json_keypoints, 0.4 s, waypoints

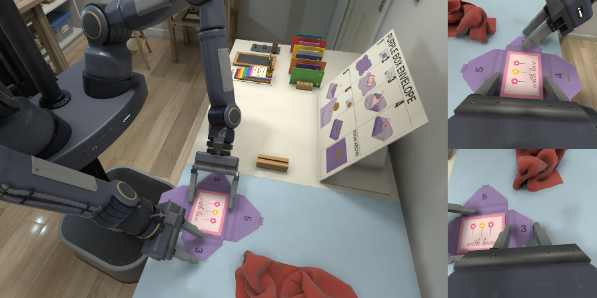R 553 -185 19, 61 22 -76, 25 -97 -9, 48. L 528 -58 16, 19 -75 -63, -97 -24 0, 94. Base. Camera 715 -390 650, -28 60 -75, 90 43 1
{"right": {"points": [480.2, -211.8, 111.0, 544.4, -152.1, 22.3, 561.2, -217.9, 16.3]}, "left": {"points": [504.7, 32.6, 91.4, 472.2, -71.9, 16.0, 583.0, -43.9, 16.0]}, "base": [0.0, 0.0, 0.000]}

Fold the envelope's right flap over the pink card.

{"right": {"points": [479.5, -206.4, 110.7, 543.7, -146.5, 22.0, 560.5, -212.4, 16.0]}, "left": {"points": [503.8, 32.3, 84.0, 471.0, -70.7, 6.6, 581.7, -42.4, 6.5]}}
